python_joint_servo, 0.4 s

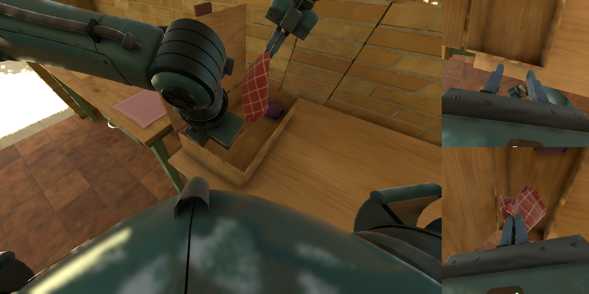R joints 120 42 -108 76 122 -80 58, 555 -212 318, 15 32 -94, -40 -85 -35, 3. L joints 112 14 -91 125 86 -81 68, 333 -32 234, 38 -15 -91, -67 -72 -16, 44. Torso joints 372. Base. Head -8 52. Camera 104 -11 492, 61 -9 -79, -14 -99 0
right.servo_j([2.102, 0.729, -1.892, 1.334, 2.126, -1.401, 1.006])
right.gripper.move(0.003)
left.servo_j([1.963, 0.251, -1.595, 2.178, 1.507, -1.411, 1.180])
left.gripper.move(0.044)
torso.move(0.372)
base.move(0.000, 0.000, 0.000)
head.move(-0.140, 0.908)

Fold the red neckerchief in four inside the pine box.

right.servo_j([2.079, 0.747, -1.840, 1.360, 2.078, -1.416, 0.740])
right.gripper.move(0.000)
left.servo_j([1.911, 0.326, -1.611, 2.227, 1.375, -1.318, 1.192])
